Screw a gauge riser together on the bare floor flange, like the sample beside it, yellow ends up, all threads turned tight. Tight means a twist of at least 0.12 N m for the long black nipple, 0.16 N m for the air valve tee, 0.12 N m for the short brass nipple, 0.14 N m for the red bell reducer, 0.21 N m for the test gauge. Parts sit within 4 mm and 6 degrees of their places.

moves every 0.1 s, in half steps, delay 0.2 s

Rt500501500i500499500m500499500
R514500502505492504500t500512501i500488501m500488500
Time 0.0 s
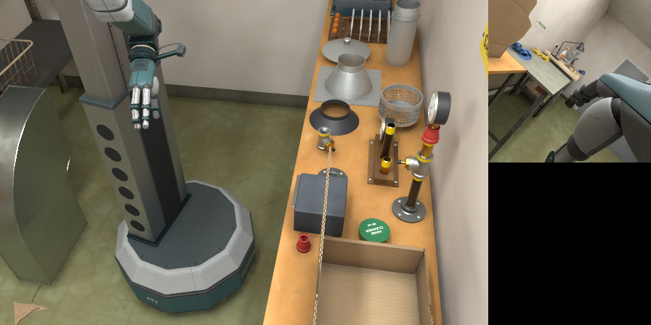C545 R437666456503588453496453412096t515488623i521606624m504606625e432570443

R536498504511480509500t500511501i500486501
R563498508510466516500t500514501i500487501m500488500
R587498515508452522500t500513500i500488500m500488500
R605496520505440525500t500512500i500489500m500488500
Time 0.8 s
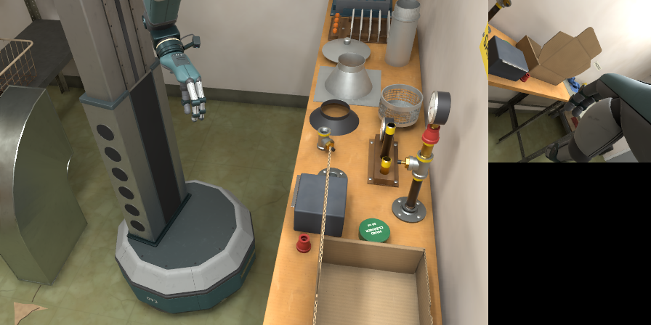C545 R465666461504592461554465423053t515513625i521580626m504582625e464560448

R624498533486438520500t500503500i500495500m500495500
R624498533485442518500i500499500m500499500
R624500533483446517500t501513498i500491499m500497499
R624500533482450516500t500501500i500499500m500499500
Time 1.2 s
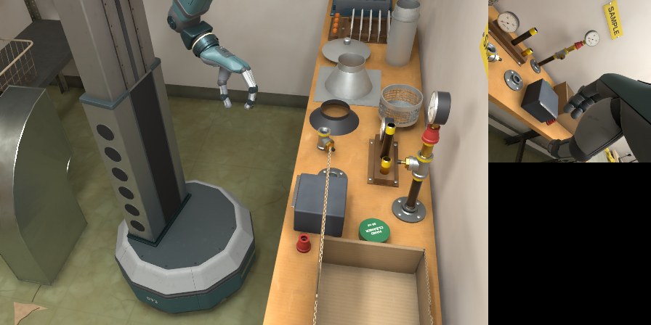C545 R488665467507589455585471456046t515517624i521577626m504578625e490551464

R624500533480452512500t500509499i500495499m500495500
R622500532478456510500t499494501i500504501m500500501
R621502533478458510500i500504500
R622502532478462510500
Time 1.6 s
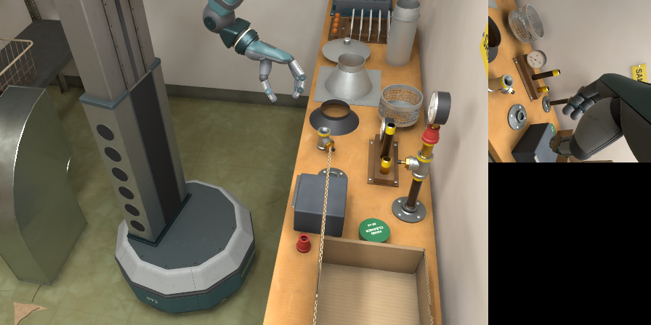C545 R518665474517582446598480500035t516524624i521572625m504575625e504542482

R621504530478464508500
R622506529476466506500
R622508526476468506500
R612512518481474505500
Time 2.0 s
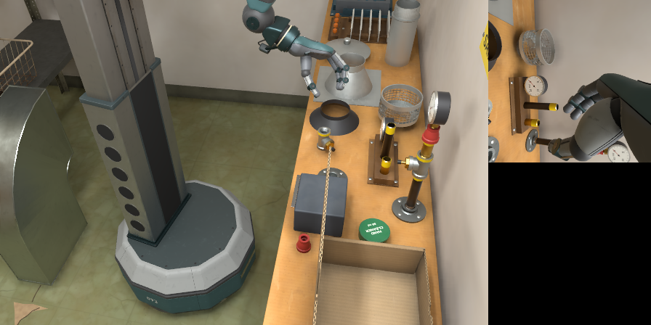C545 R545666479528574438595490531044t515518625i521576625m504576626e510539496

R599518510483480504500
R572522495487488503500
R538526482496498499500
R513520482
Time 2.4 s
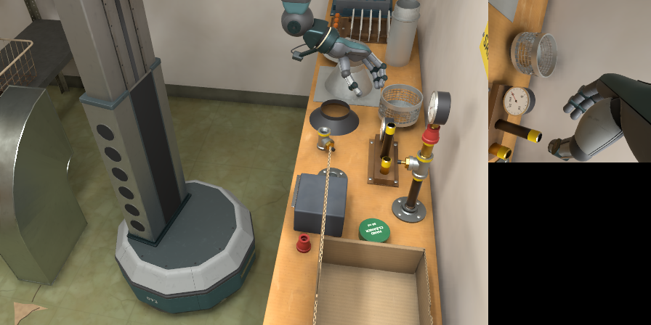C545 R569669481537565434588500548044t515518625i521577625m504576626e513543503

hold
hold
R499500502500500500500
hold
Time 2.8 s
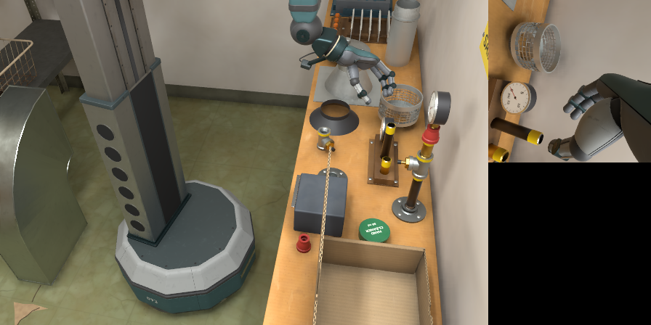C545 R572672478537564433588500548044t515518625i521577625m504576626e514548502

R504510493
R510526482500502500500
R515538473502504501500
R518542469502506501500
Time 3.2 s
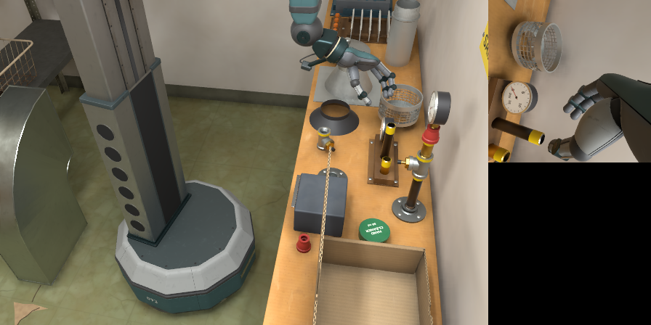C545 R572674477536564432588500547044t515518625i521577625m504576626e514549502

R518540466500506500500
R517536467
R514528470500504500500
R511522478501504498500t500502500m500498500
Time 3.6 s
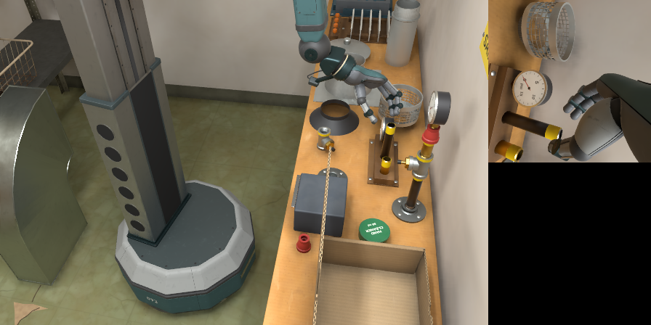C545 R576683470533565431590500544044t515518625i521577625m504576626e513559499

R507516485t500506500i500496501m500494500
R505508491
R502504494500500500500t500506500i500495500m500494500
Rt500505500i500493500m500494500
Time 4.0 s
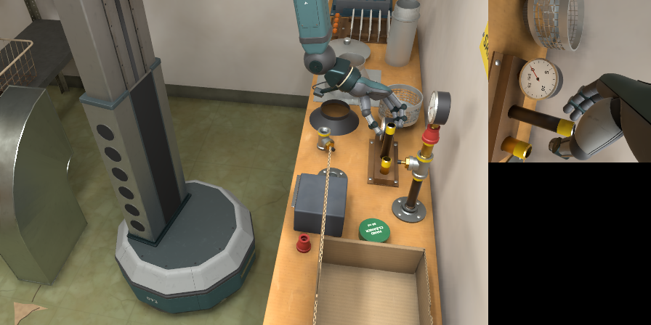C545 R578687466532565431591500542038t515521625i521575626m504573626e512566497

R500500500500500500500t500505500i500493500m500494500
Rt500505500i500494500m500494500
Rt500505500i500493500m500494500
Rt500505500i500493500m500494500
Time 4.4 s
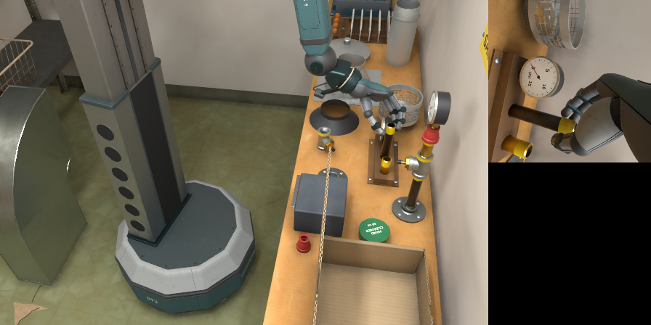C545 R579688465532565431591500541024t515527625i521567626m504566626e512566497

Rt500505500i500493500m500494500
Rt500503499i500497499m500498499
Rt501510497i500494498m500497498
Rt502516494i499491496m500496497
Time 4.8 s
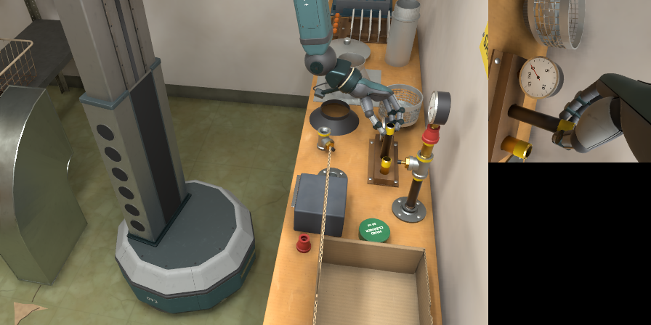C545 R579687465532565431591500541017t515529625i521561627m504560627e512566497

Rt502519494i499489496m500494497
hold
Ri499488496
hold
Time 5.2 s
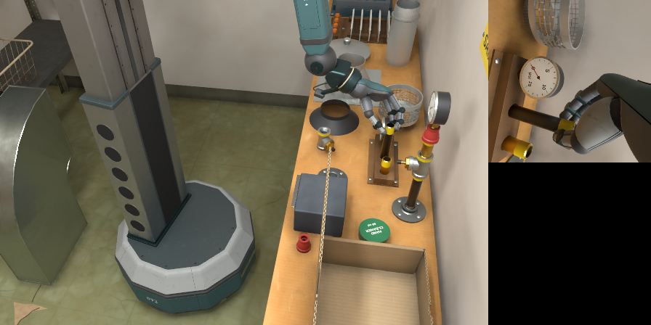C545 R579688465532565431591500541015t515531624i521561626m504561625e512566497

hold
R500484500
R498466499
R488446495
R472438490499504502500
R443448478502508501500
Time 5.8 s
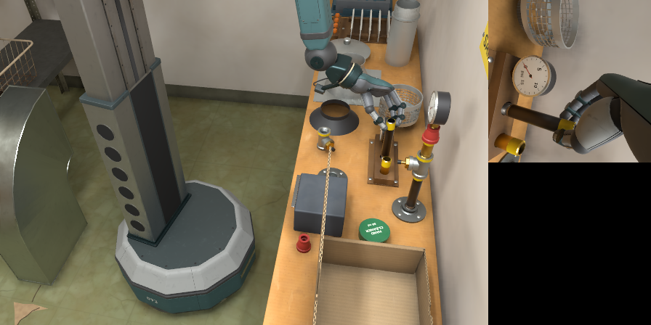C545 R578683465531565431591500541015t516531624i520561626m504560625e512563497

R412468468504514501500
R398490460503518500500
R397508455498518499500t500518495m501494498
R408522460497514500500
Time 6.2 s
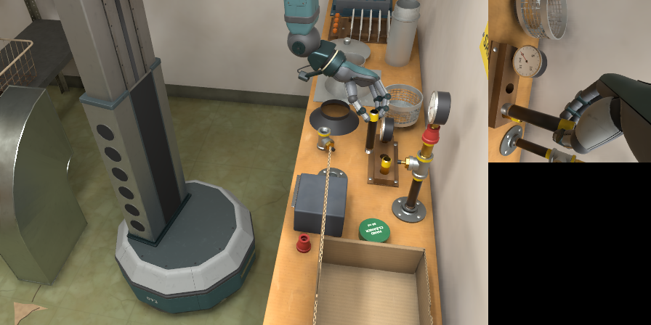C545 R564673461526566430594500534015t516531624i520561626m504560625e510549493

R426530467497512500500
R454534477497508500500
R481534489
R495520496
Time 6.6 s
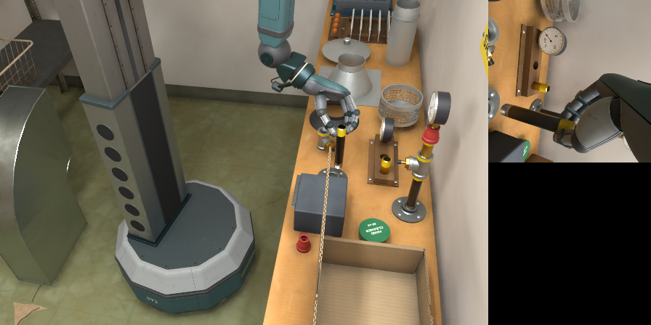C545 R545679453519565426597500525015t515532625i520561626m504561626e506552484

R498506499
hold
hold
R500502500502502501500
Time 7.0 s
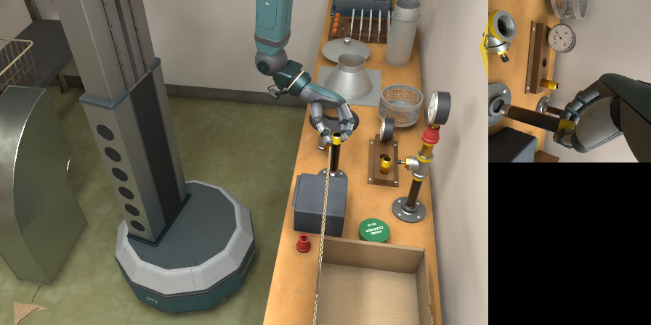C545 R544682452518565426597500524015t515532625i520561626m504561626e505557483

R502504501504502501500
R502504501
R499506502
R499506502
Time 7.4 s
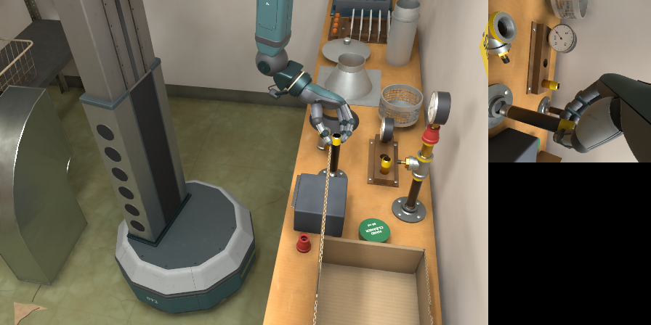C545 R544683452517566427597500523015t515532625i520561626m504561626e505557483

R500506500
R500506500
R500506500
R500506500
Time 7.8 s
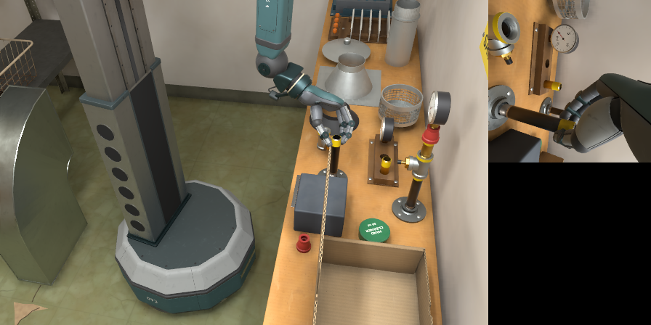C545 R544684452517566427597500523015t515532625i520561626m504561626e505558483

R500506500
hold
hold
Rt501513496i500490497m500494498
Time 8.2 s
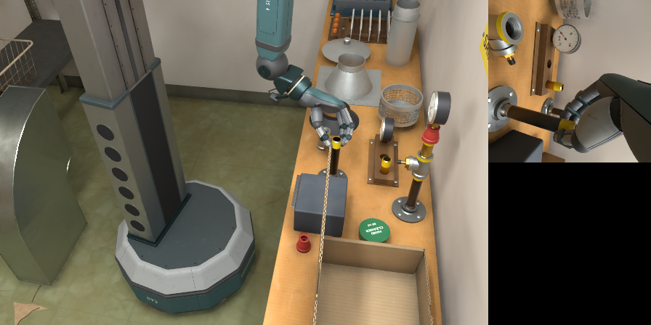C545 R544686452518566427597500523015t514532625i520561626m504561626e505560483

Rt500504499i500497499m500498499
Rt500499500i500501500m500501500
Rt500497500i500503500m500503500
Rt500495500i500505500m500505500
Rt500485499i500516499m500515499
Rt501488499i500513499m500513499
Rt501492500i500508500
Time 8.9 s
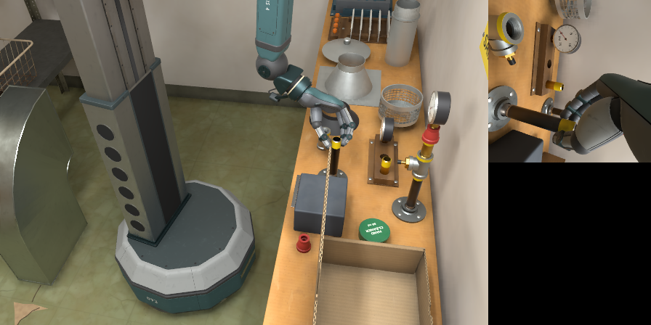C545 R544686452517566427597500523021t514528625i521565626m504564626e505560483

Rm500502500
hold
hold
hold
R500498500500500503500
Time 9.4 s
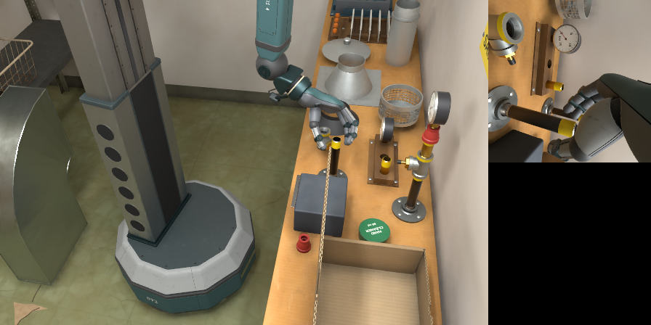C545 R544686452517566427597500523045t515517625i521577626m504577625e505560483

R501500498503494518500
R501500498508488538500
R504500498512482554500
R505502497516478562500
R504502495519474565500
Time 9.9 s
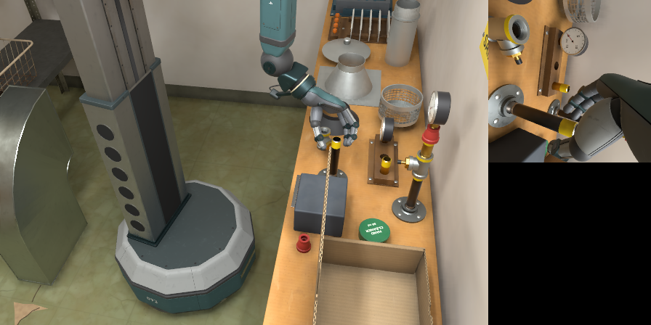C545 R544686452511570429595513528045t515517625i521577626m504576625e506555483

R503502497522470568500
R504502498526470563500
R504502498526474556500t500506500i500495500m500495500
R504502498521478544500t500507499i500495499m500498499
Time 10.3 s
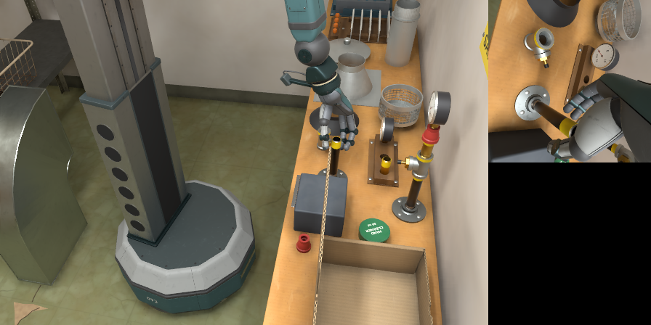C545 R544687451491577437576546545045t515517625i521577626m504576625e505548483

R501500498517484530500t500505500i500495500m500496500
R498500499510492516500t500505500i500494500m500495500
Rm500496500
Rt500504500i500494500m500498500
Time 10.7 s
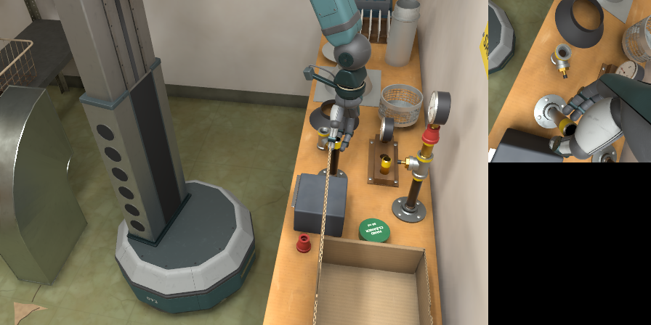C545 R544687451471580447543560568035t515522624i521572625m504573625e506556484

Rt500505500i500499500m500501500
Rm500501500
Rt500504499i500495499m500498500
Rt500510497i500489497m500494498
Rt501517495i500484496m500492498
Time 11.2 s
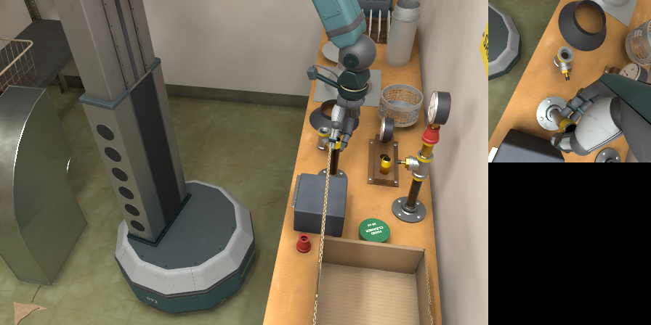C545 R544687451470580448541560569028t516527625i521569626m504572625e506557484

Rt501517494m501491497
R501500498500502500500
R501500498500518500500t501516495i498487496
R503500497500536500500
R505500494500560500500m500492498
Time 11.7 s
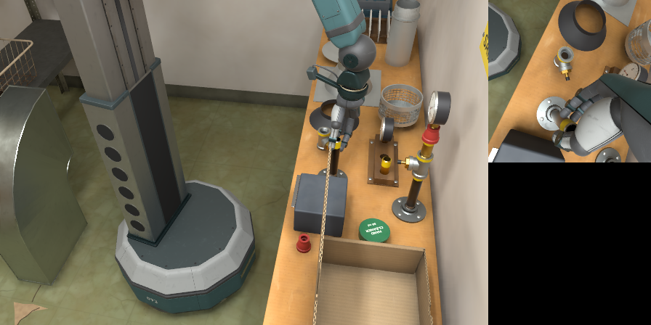C545 R544687451469580448541560568024t516530623i522565626m504571625e506557484

R506500492500580500500
R506500490500596500500
R506500487500610500500
R503500484500614500500
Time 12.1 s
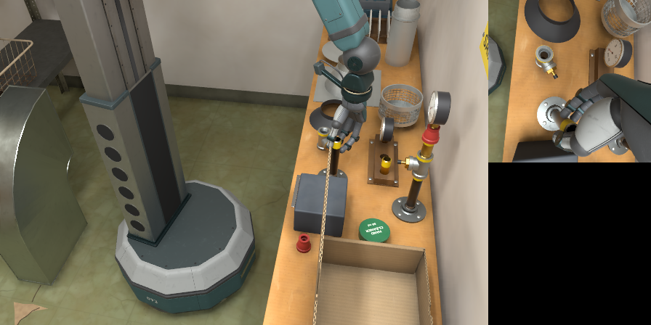C545 R544687452450580466565560546024t516530623i522565626m503571625e505560483

R500500484500614500500
R497500485500616500500
R493500484502616501500
R489500485502614501500
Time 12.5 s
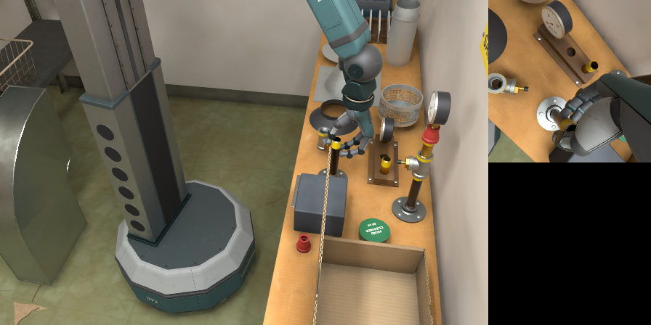C545 R545687452442580513578560482024t516530623i522566626m503571625e503563479

R487500487502614501500
R485500490502614501500
R484500492503614503500
R483500496503616503500
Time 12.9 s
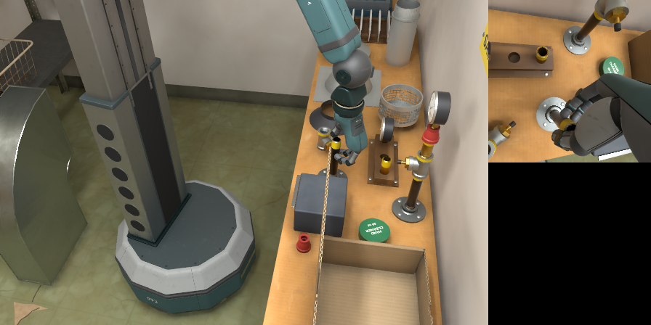C545 R546688451473581552538559429023t517530623i522565626m503570625e501560476

R483500499503616503500
R482500503503614503500
R482498506503614503500
R484500507502614501500t498516495m501494498
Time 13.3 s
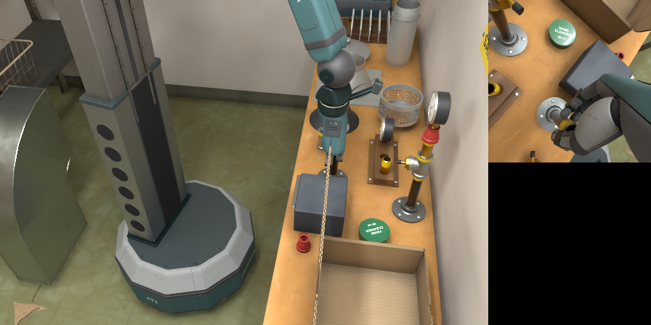C545 R546688450523580555471560425023t518530623i522565625m503570625e500555474

R487500510502612501500
R488498511502600501500
R491498511502582501500
R492498509500560500500
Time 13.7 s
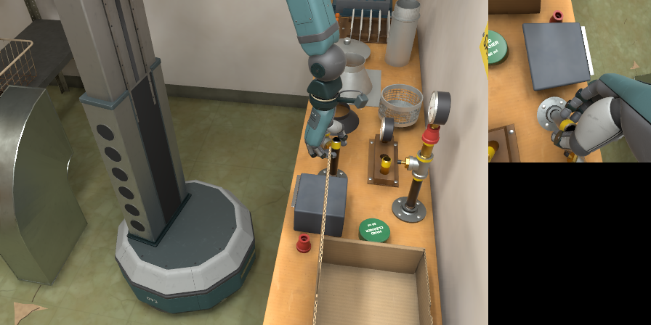C545 R545688450557580520425560473023t517530623i522565625m503570625e501551476

R494498508498540499500t499512497i499491498m501495499
R495498506498520499500t500504499i500497499m500498499
Rt500499500i500501500m500501500
Rt500497500i500504500m500504500
